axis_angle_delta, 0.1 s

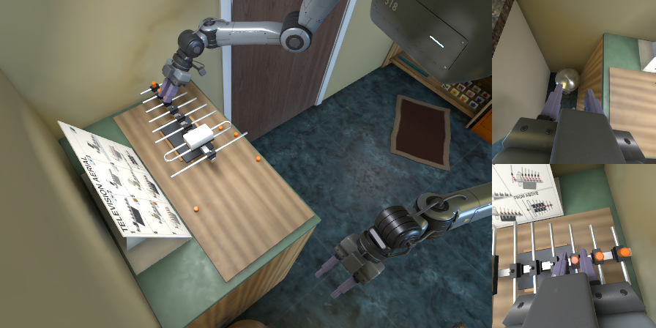R 539 -467 142, 60 13 -79, 22 -98 0, 24. L 371 317 207, 63 11 -77, 17 -99 0, 44. Base. Camera 642 371 967, -25 -48 -84, -91 42 4

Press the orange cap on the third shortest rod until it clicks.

right position: 0.0 0.0 1.5; rotation: -0.74 0.67 0.09 0.2
left position: 0.0 0.0 0.0
base: 0.0 0.0 0.0
